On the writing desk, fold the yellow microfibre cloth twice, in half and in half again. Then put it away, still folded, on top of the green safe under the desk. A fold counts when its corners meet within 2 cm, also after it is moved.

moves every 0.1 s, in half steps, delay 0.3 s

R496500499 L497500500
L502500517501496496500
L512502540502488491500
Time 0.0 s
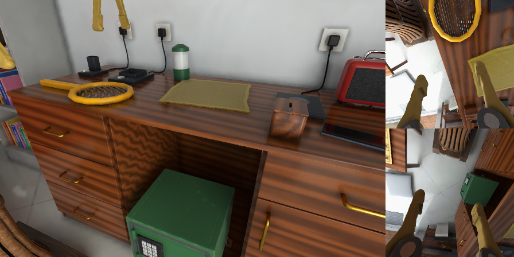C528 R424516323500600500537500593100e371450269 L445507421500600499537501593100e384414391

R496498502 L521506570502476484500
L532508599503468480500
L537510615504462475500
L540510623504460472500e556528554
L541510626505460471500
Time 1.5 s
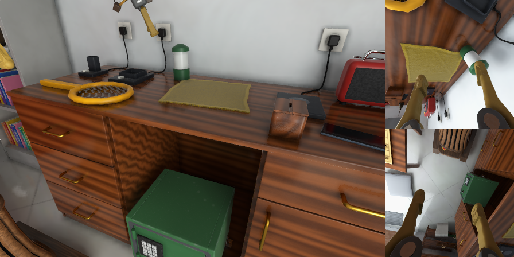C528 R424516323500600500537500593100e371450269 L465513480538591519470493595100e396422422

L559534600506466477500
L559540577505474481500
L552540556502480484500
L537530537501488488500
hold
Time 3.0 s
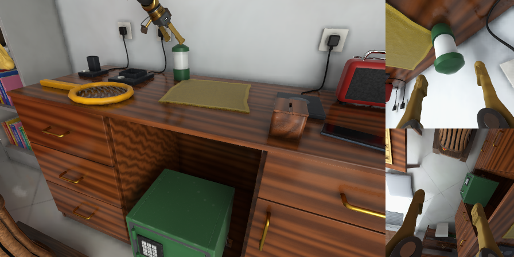C528 R424516323500600500537500593100e371451269 L483523510549579537439500579100e409444440

hold
hold
L504512508500498500500
L516528515
L529552525
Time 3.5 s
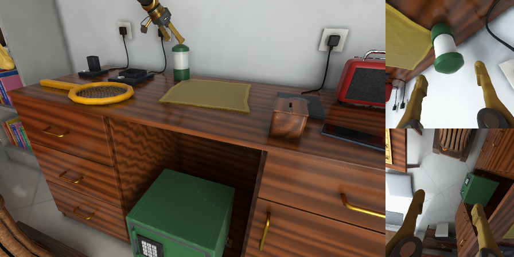C528 R424516323500600500537500593100e371451269 L483523510549579537439500579100e409443440

L537562531501500498500
L534560532
L526548525
L513530515
hold
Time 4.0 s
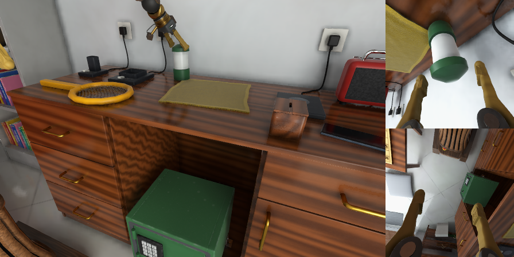C528 R424516323500600500537500593100e371451269 L489533514548579538438500579100e414456444

hold
L494496501501498498487
hold
L494496501500500500500
hold
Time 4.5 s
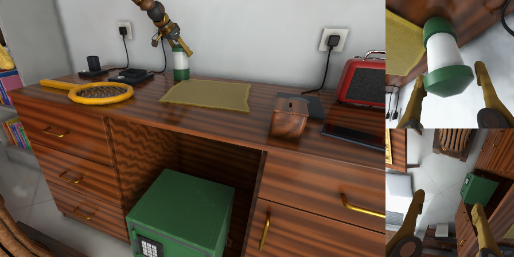C528 R424516323500600500537500593100e371451269 L492537516548579538438500579100e415463445

hold
L493496499500500500496
L493496499500500500490
hold
L493494499
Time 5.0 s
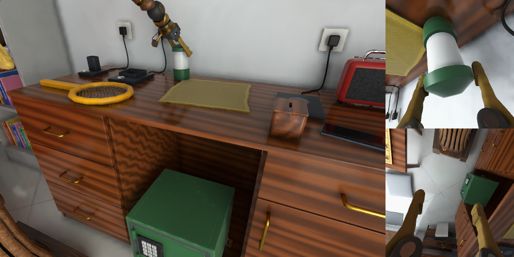C528 R424516323500600500537500593100e371451269 L492537516548579538438500579090e416463445

L490484503
L487474507
L478470518
L469474529501500498500
L460490538
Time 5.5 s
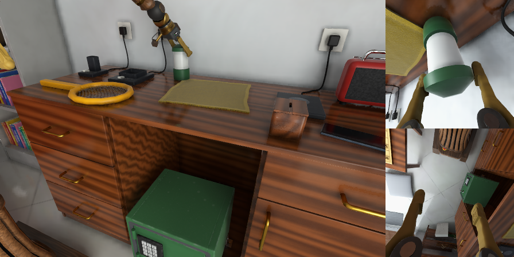C528 R424516323500600500537500593100e371451269 L492537517548579538438500579089e415463445

L460506538
L469516527
L482518514
L489510504
hold
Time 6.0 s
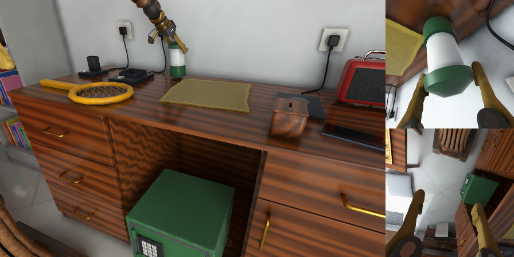C528 R424516324500600500537500593100e371451269 L486535523548579538438500579089e412461449

hold
hold
L494500498
L495502496500500500510
L497502495
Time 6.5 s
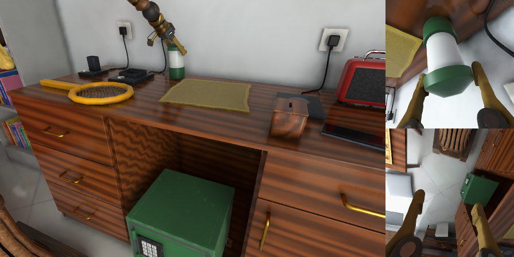C528 R424516323500600500537500593100e371451269 L486537524549578539438500579089e412462451

L498498493498500499509
L490484490e522508472
L482470484e516486467
L470450474e509456459
L461434462500500500500e500434452
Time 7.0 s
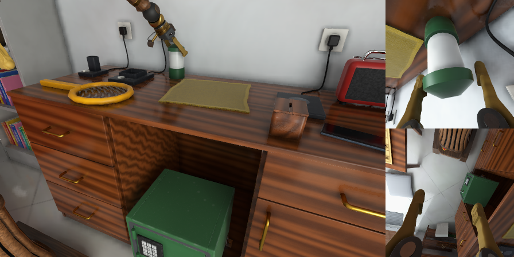C528 R424516323500600500537500593100e371451269 L486538523549579538438500579100e412462451

L461428436498504506500e501424434
L470436413497508510496
L492466390492514517500
L514500379490518523492
L530526371487522526500
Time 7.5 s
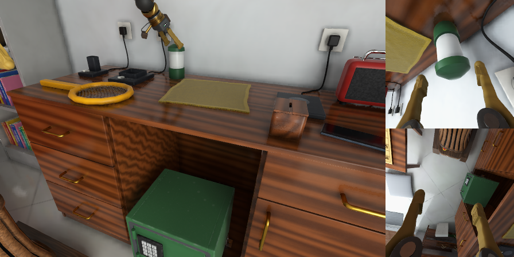C528 R424516323500600500537500593100e371451269 L481528515548579537439500579100e409449446

L536540370486522527496
L536546370487522526500
L533550374489520524495
L533554374487520523500
L532556375488520521496e550578433
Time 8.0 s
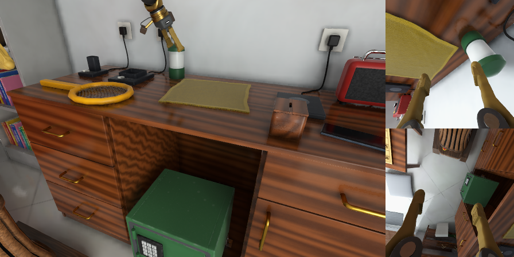C528 R424516323500600500537500593100e371450269 L485529490539589525451497587088e413443430

L534556376488520521500
L532558375488520521496
L531558377488518521500
L529560383490518520496
L525568397489516517500
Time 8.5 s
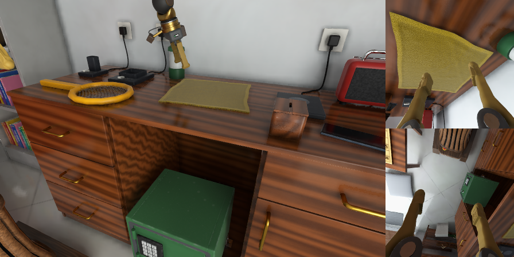C528 R424516323500600500537500593100e371450269 L493541463526596513464497593076e421452417

L519574421492512514500
L509572453
L502562478498504503500
L497538495
hold
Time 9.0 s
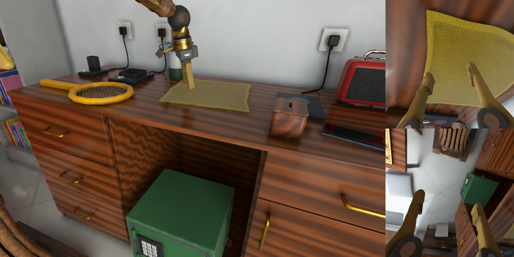C528 R424516323500600500537500593100e371450269 L500557441513599504476499597071e427470410

hold
hold
hold
L493500499
L493504499500500497500
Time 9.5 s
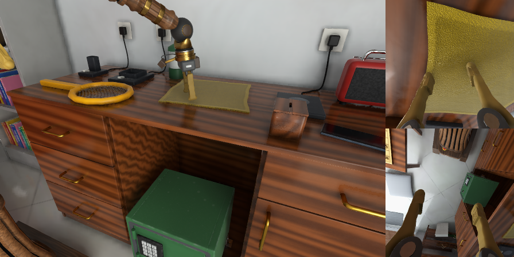C528 R424516323500600500537500593100e371450269 L501562440513599504477500597071e428474410

L493508499
L492508501
L492506501
L492504501498500499500
L493504499
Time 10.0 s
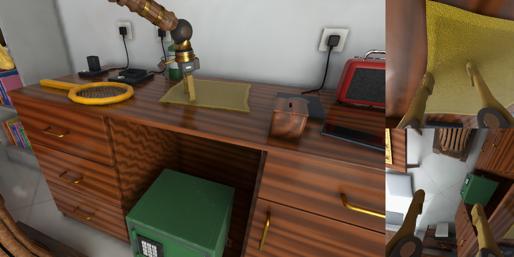C528 R424516323500600500537500593100e371450269 L501563440514599503477500597071e428474410

L493504499
L493504499
L493504499
L493504499
R496500499 L493496499
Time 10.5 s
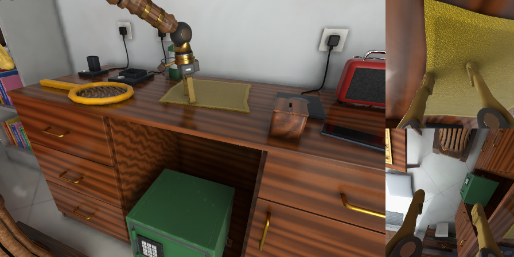C528 R424516323500600500537500593100e371450269 L501565440514599503477500597071e428475411

hold
R497500500
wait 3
L480500490500502500500
L464502477500504500500
L446502462500508500500
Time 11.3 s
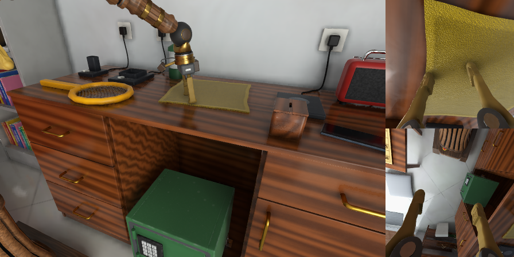C528 R424516323500600500537500593100e371451269 L501565440514599503477500597071e428475411

L431502451500508500500
L422502444500510500500
L419502441502510501500
L419502441502510501500
L420502443502510501500
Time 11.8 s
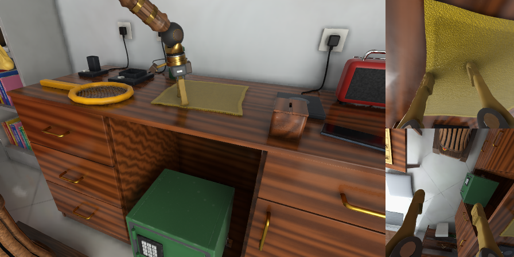C528 R424516323500600500537500593100e371451269 L493565434514599502481500598071e427467406

L430502447500508500500
L441500459499506502500
L460486474499504502500e494498465
L482468484500502500500
L525448474503498492500
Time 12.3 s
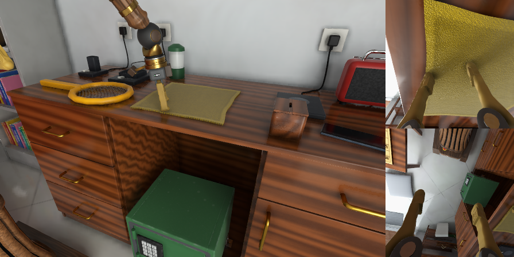C528 R424516323500600500537500593100e371451269 L478565421515599502487500599071e422454399

L563440455505496487497
L592446438508494481500
L604456426509494476492
L606470420510492475500
L607478419508492473494
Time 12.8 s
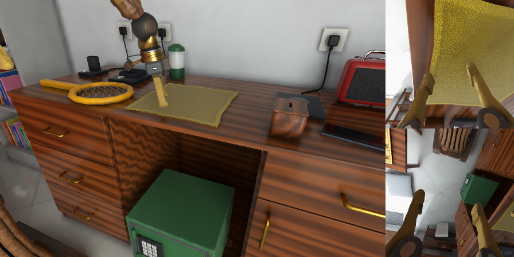C528 R424516323500600500537500593100e371450269 L481557415519598504487499599068e419448393

L607486416508492473500
L605492418508494473495
L599508425509494476500
L587524438507494478500
L558540462
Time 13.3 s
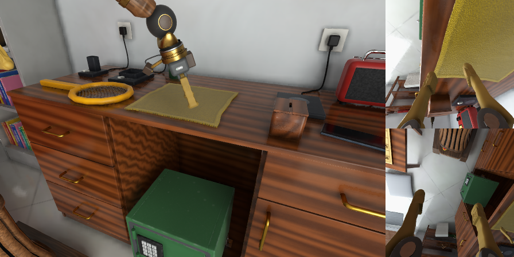C528 R424516323500600500537500593100e371450269 L504552398535593512481495598054e419458378

L530546485
L507534501
hold
L492502507
hold
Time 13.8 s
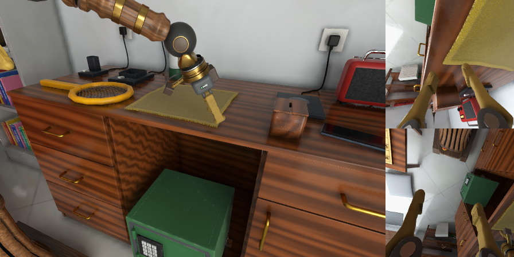C528 R424516323500600500537500593100e371450269 L520559388544588517477493597052e422480375

hold
hold
hold
L491494505
hold
L491494505
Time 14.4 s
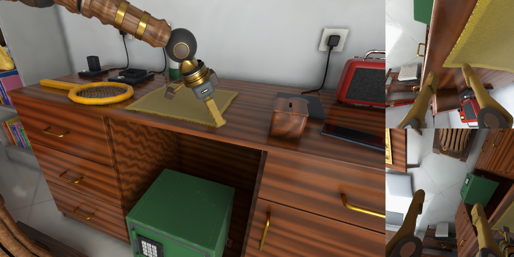C528 R424516323500600500537500593100e371450269 L520560388544588517477493597052e423481376

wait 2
L493506509
L495518513
L495524513
L491518508498502499493
L488506509
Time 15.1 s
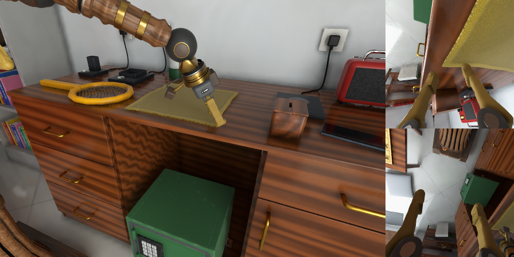C528 R424516323500600500537500593100e371450269 L520560389544588517477493597052e423481376

L486500512498500499482
L486500517
L486500517500500500490
L486500522500500500490
L486500522500500500490
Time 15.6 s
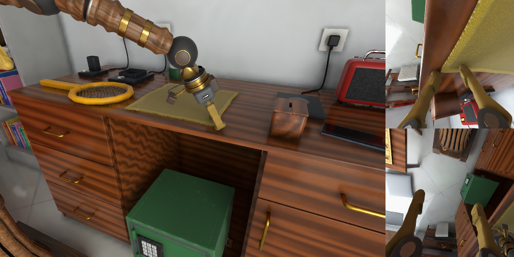C528 R424516323500600500537500593100e371450269 L521564390545588517478493597035e424484378

L486500524498500499490
L487500520498500499492
L488498519498500499493
L489496514
L489492511
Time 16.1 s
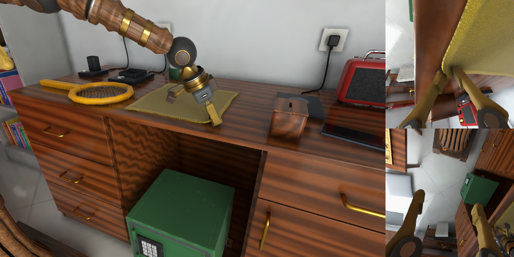C528 R424516323500600500537500593100e371450269 L520565393544588517478493597014e424483379

L488486509498498499500
L478470506496492499500e501516496
L465454506491482498500e492488484
L447432506487472497500e483458469
L435420512482464496500
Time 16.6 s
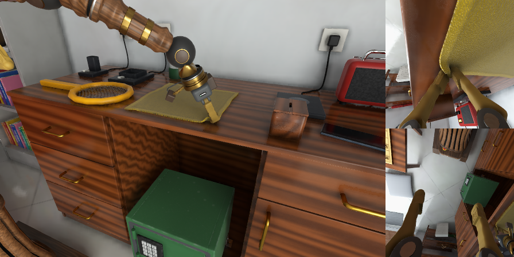C528 R424516323500600500537500593100e371450269 L520565396544588517478493597005e424482379

L428420514482460496500
L424426516480458497500
L422434518480456497500
L424440522480456497500
L424444522481456498500
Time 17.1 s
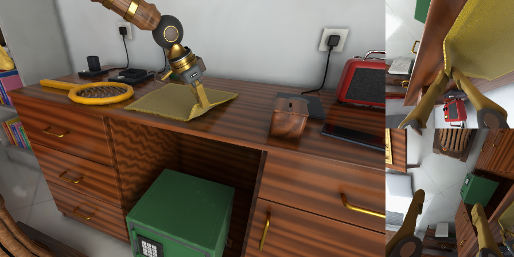C528 R424516323500600500537500593100e371450269 L510553397543589517460502592005e419466372

L425450525481456498500
L425462525481456498500
L428474527480456497500
L429484528480456497500
L431488530481456498500e493488502
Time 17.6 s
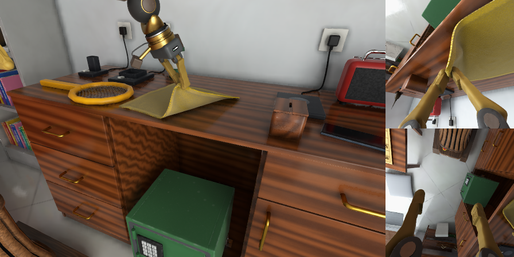C528 R424516323500600500537500593100e371450269 L494540401539590518432515572005e408448368

L431492530481456498500e496490505
L430498531481456498500e498494506
L431508532480456497500e504500508
L433516534480456497500
L433522534481458498500
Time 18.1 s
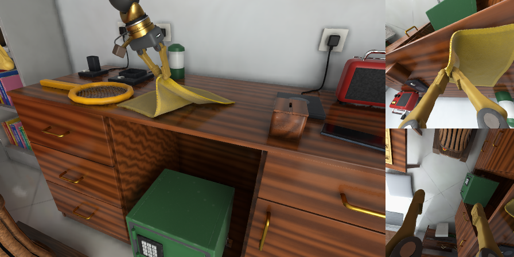C528 R424516323500600500537500593100e371450269 L481537406536592517415524547005e404440369

L433526534481458498500
L432528535481456498500
L432532538481456498500
L432544541481460498500e534512547
L433558544483464499500e543524552
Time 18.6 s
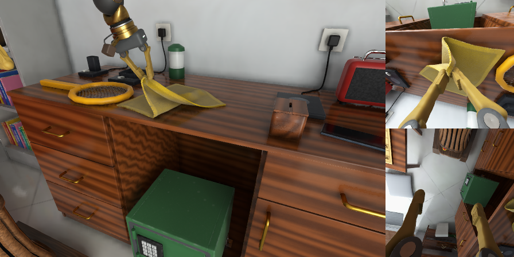C528 R424516323500600500537500593100e371451269 L468540412533593515406530515005e402434375

L434568545484468500500e550538550
L438570543486470499500
L446562539490474497500
L455550531492480497500
L470534519496486499500
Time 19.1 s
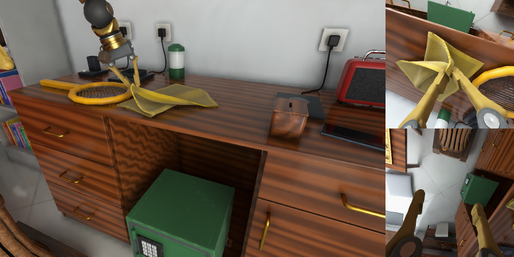C528 R424516323500600500537500593100e371451269 L455550420529595511406531484005e406432389

hold
hold
hold
hold
hold
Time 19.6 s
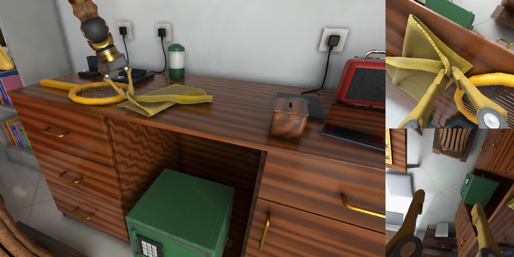C528 R424516323500600500537500593100e371451269 L448559426530595510410531470005e413441387

hold
L493502499
L491504498
hold
hold
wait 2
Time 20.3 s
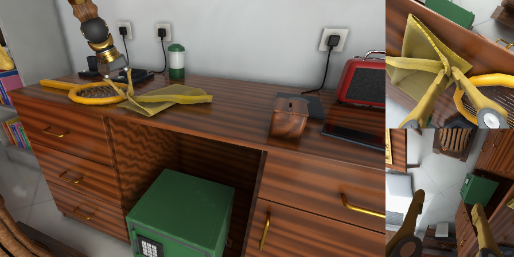C528 R424516323500600500537500593100e371451269 L448559426529595510410531469005e413441386

L479510501500504500500
L468518502498508499500
L456524501498510499500
L456524501498510499500
L463516499
L471504498499504502509
